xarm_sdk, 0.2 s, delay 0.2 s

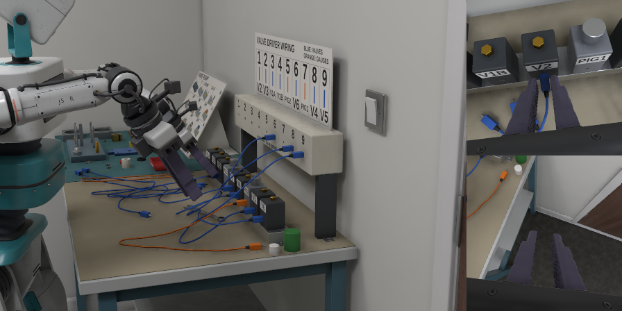R 512 -372 221, 44 25 -86, 49 -87 0, 23. L 510 334 69, 58 18 -79, 30 -95 0, 20. Base. Camera 635 -1699 626, -3 97 -24, 100 2 -2
right.set_servo_cartesian([512.3, -371.9, 220.5, 180.0, -30.2, 29.3])
right.set_gripper_position(152)
left.set_servo_cartesian([510.0, 333.5, 68.9, 180.0, -37.5, 17.3])
left.set_gripper_position(132)
base.move(0.0, 0.0, 0.0)

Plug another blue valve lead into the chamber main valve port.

right.set_servo_cartesian([512.0, -372.2, 220.6, 179.9, -30.2, 29.3])
left.set_servo_cartesian([465.0, 355.4, 87.1, 179.9, -38.9, 22.6])
base.move(0.1, 0.0, 0.0)
